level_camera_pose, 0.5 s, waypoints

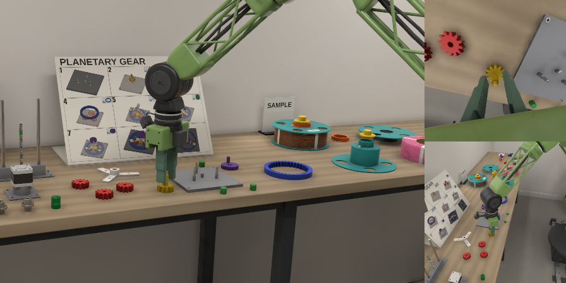R -82 496 1511, 0 100 0, 52 0 86, 30. Base. Camera 521, 1 25 97, 100 -6 0
R479624628500600500552500586030 B500500500

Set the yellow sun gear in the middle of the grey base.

R479626628500600500552500586000
